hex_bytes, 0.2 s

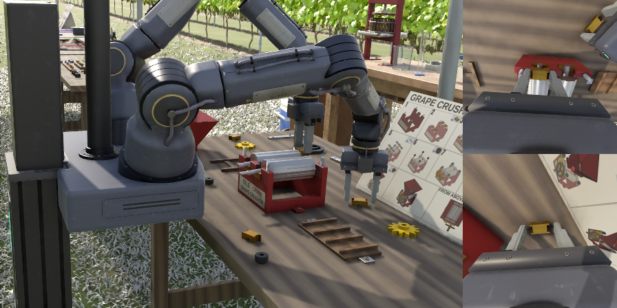R 342 496 1405, 0 100 0, 99 0 -13, 54. L 200 392 1487, 0 100 0, 39 0 -92, 37. Base. Camera 519, 1 27 96, 100 -4 0

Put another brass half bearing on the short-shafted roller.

8008008008008008008268037F4832800800800BFD800800800
